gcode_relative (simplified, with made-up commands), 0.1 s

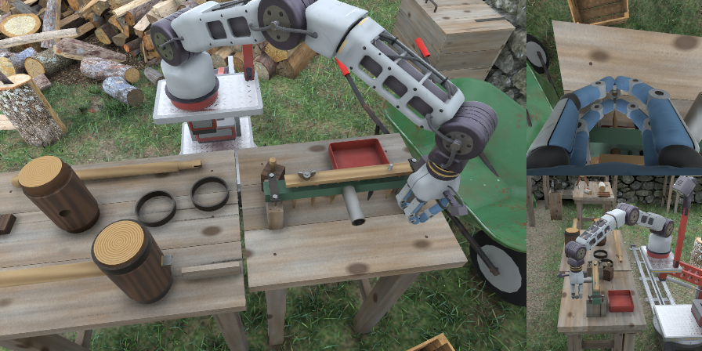R 831 519 98, 0 0 -100, 12 -99 0, 0, tips 18 -6 146, 18 8 146, -18 7 146, -18 -7 146. Base. Camera 1194 146 739, -63 5 -78, 11 99 -3

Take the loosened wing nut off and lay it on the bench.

G91 G1 X0.2 Y-0.3 Z-15.4 A0.0 B0.3 C-1.2 S0.0
